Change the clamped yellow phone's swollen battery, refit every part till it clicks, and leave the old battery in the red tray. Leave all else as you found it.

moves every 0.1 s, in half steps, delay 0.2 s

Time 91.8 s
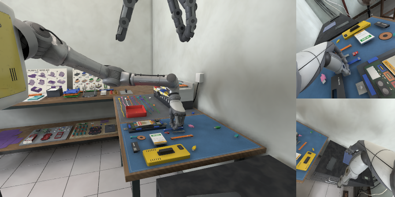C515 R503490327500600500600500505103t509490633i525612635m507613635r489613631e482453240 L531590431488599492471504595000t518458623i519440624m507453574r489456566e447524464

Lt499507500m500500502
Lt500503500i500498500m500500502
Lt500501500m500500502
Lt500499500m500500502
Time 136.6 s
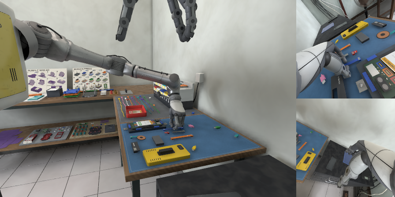C515 R503489327500600500600500505103t509490633i525612635m507613635r489613631e482453240 L531590432488599493474504597001t518462622i519436624m507453580r489457571e453510467

Lt501495500i500505500
Lt500499499i500501499
Lt500497499i500503498m500500498r500500499
Lm500500497r500500497
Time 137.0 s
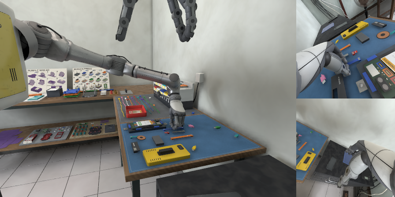C515 R503489327500600500600500505103t509490633i525612635m507613635r489613631e482453240 L531590432488599493474504597000t518458623i519440625m507453580r489457571e453510467

Lt500496499m500500496
Lm500500497r500500497
Lm500500497r500499498
Lr500499498
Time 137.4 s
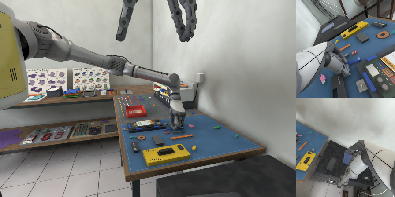C515 R503489327500600500600500505103t509490633i525612635m507613635r489613631e482453240 L531590432488599493474504597000t518458623i519440624m507453577r489457568e453510467

hold
L496496498
L498492499
L498488499
L499484497
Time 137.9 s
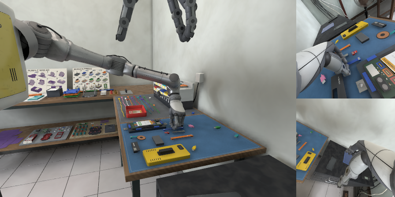C515 R503490327500600500600500505103t509490633i525612635m507613635r489613631e482453240 L531590432488599493474504597000t518458623i519440624m507453574r489456566e453510467

L497482497
L498480499
L498480499
L499484497
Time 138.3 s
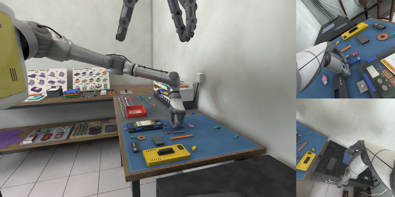C515 R503489327500600500600500505103t509490633i525612635m507613635r489613631e482453240 L531587432488599493474504597000t518458623i519440624m507453574r489456566e452509468

L497490497
hold
hold
hold
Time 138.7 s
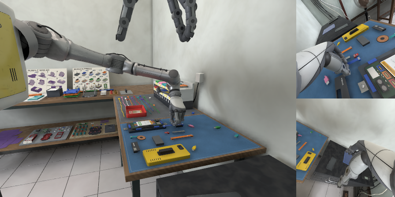C515 R503489327500600500600500505103t509490633i525612635m507613635r489613631e482453240 L531585432488599493474504597000t518458623i519440624m507453574r489456566e452507469

L492480499
L480464500
L452462506e465466537
L421474508500498500500
L403484509
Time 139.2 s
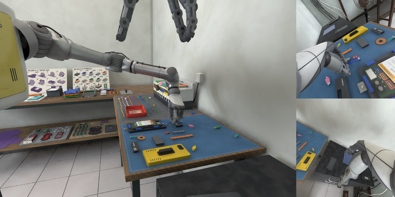C515 R503490327500600500600500505103t509490633i525612635m507613635r489613631e482453240 L528581432488599493474504597000t518458623i519440624m507453574r489456566e450505471

L398494510499498502500
L398498510499496502500
L403502509
L419514507e449478524
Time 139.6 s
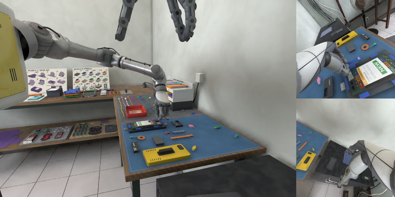C515 R503489327500600500600500505103t509490633i525612635m507613635r489613631e482453240 L509578435488599493473503596000t518458623i519440624m507453574r489456566e435498482

L441526506
L469530502
L487526499
L496514498
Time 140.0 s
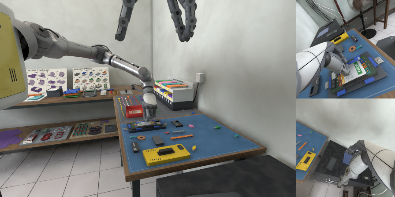C515 R503489327500600500600500505103t509490633i525612635m507613635r489613631e482453240 L494582436488599493472503596000t518458623i519440624m507453574r489456566e423493488

L498504499500498500500
hold
hold
hold
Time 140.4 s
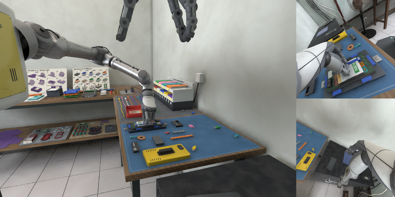C515 R503490327500600500600500505103t509490633i525612635m507613635r489613631e482453240 L494585436488599492471504596000t518458623i519440624m507453574r489456566e423495488

hold
Lt500498499
Lt500502499i500499499m500500502r500500502
Lt499506500i499495500r500501504
Lt499507500i499493500m500500502r500501505
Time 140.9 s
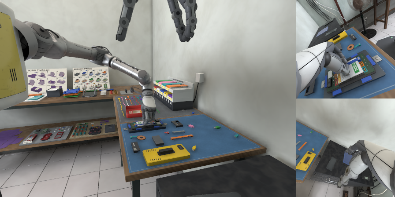C515 R503490327500600500600500505103t509490633i525612635m507613635r489613631e482453240 L494585436488599492471504596000t518458623i519440624m507453574r489456566e422495488

Lt499506500m500500502
Lm500500502
Lm500500502
Lm500500502
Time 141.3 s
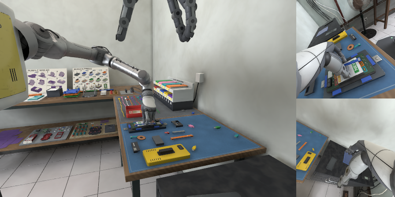C515 R503489327500600500600500505103t509490633i525612635m507613635r489613631e482453240 L494585437487599492471504596005t517465622i518433624m507453577r489457571e422495488

Lm500500502
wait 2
L499494497t499504500i499496500
L499490497t499507500i499494500
L499488497
L498488499
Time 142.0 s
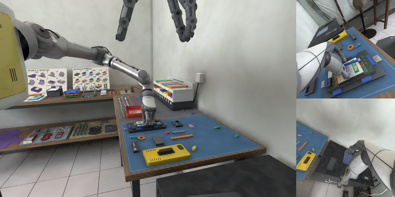C515 R503489327500600500600500505103t509490633i525612635m507613635r489613631e482453240 L494585436487599492471504596007t517466622i518432624m507453580r489457571e422495488

L498490499500490500500i500499500
L498494499500478500500
L496498498500470500500
L496498498502464501500
